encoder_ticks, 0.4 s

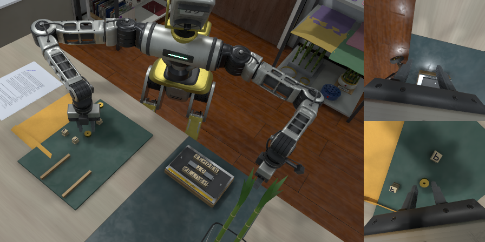R joints 92 69 -102 122 -95 81 -147, 359 -276 50, 0 0 -100, -35 94 0, 35. L joints 74 73 -67 99 -93 99 91, 420 399 120, 0 0 -100, 91 -41 0, 60. Torso joints 302. Base. Camera 1051 139 1075, -64 -5 -77, -23 97 13
3090,2834,892,3441,968,2971,375,35,2894,2880,1290,3177,989,3172,3082,60,302,0,0,2048

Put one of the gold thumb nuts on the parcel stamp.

3080,2833,887,3439,956,2962,376,35,2894,2880,1290,3177,988,3172,3083,60,302,0,0,2048
